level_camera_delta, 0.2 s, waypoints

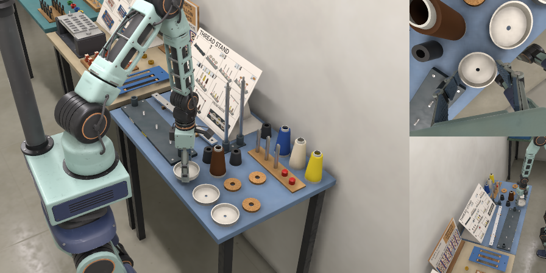R -62 1108 1246, 0 100 0, -5 0 -100, 88. Base. Camera 1151, 0 62 79, 100 0 0

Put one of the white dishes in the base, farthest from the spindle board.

R480467523500500500492 B500500500
